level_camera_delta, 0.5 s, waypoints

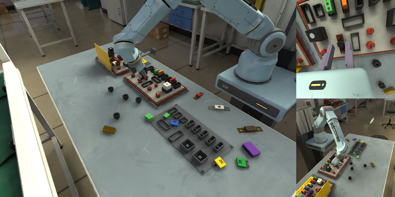R -47 467 726, 34 90 25, 58 0 -82, 29. Base. Camera 533, -4 65 76, 100 6 0

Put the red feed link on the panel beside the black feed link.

R578477464500495499500 B500500500
